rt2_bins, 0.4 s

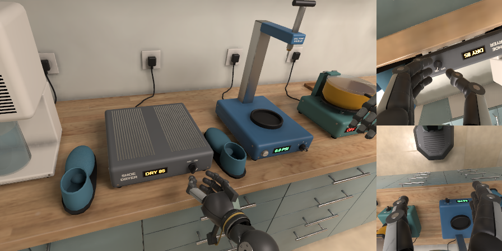R 334 43 235, 0 0 -100, 0 100 0, 126, tips 0 -75 145, 23 74 147, 0 74 147, -23 74 147. L 422 491 52, 97 9 -21, 0 92 39, 27, tips 0 23 145, 23 -22 147, 0 -22 146, -23 -21 146. Camera 48 692 525, 76 -31 -57, -32 -94 8

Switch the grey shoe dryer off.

0 128 128 128 128 128 128 0 128 128 128 128 128 128 128 128 128 128 128 128 145 128 126 128 128 128 201 128 128 128 128 129 128 128 129 128 128 128 128
